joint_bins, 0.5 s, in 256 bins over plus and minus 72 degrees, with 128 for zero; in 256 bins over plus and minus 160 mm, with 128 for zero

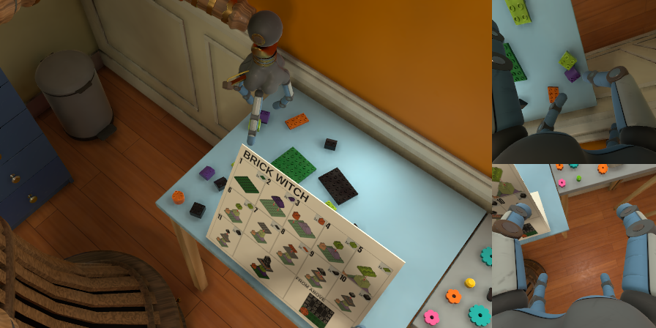R joints 26 16 0 122 19 -112 101, 646 -416 236, 49 9 -87, -36 -89 -29, 195, tips 0 -110 179, 109 0 179, 0 109 179, -109 0 179. L joints 58 72 -105 92 70 -76 11, 680 367 77, 0 2 -100, -89 46 1, 51, tips 0 36 179, 146 0 158, 0 -35 178, -146 0 157. Torso joints 424. Base. Camera 460 -470 1198, 10 50 -86, 97 -22 -2

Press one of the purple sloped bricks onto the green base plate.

128 128 128 128 128 128 128 255 128 128 128 128 128 128 128 128 128 128 128 128 127 125 127 123 127 131 122 67 128 128 128 128 128 128 128 128 128 128 128 128 128 128 128 128
